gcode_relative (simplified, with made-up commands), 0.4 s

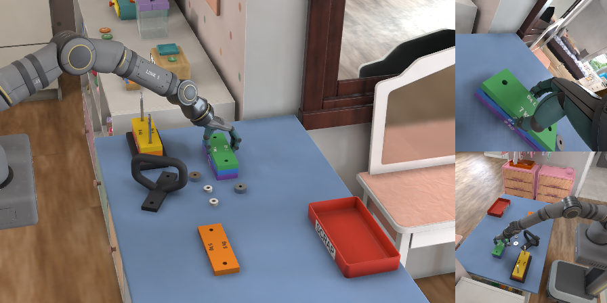R 660 172 44, -1 1 -100, 100 0 -1, 50, tips 14 9 105, 20 72 105, 5 72 105. Base. Camera 202 -1485 1081, 24 82 -52, 96 -27 2

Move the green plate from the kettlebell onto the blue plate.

G91 G1 X-0.5 Y0.0 Z0.1 A0.0 B0.0 C0.0 S58.0
M100 (thumb) -0.7 -19.6 1.5
M100 (index) 1.1 12.5 0.9
M100 (middle) -0.1 12.3 1.2
